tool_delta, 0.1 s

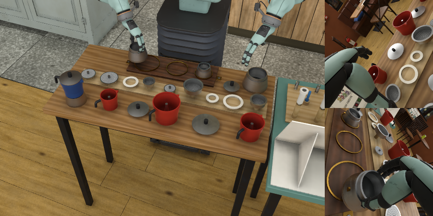R -117 882 1197, 0 100 0, 55 1 -83, 57, tips 13 5 105, 18 75 105, 3 75 105. L 315 777 992, 0 100 0, 62 0 78, 81, tips 13 31 89, 18 -110 90, 3 -111 91. Base. Camera 1788, -1 73 69, 100 1 0

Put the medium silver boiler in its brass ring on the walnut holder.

R536538496499500500485t501519498i500488499m500494499 L500500500500500500500t500500500i500500500m500500500 B500500500
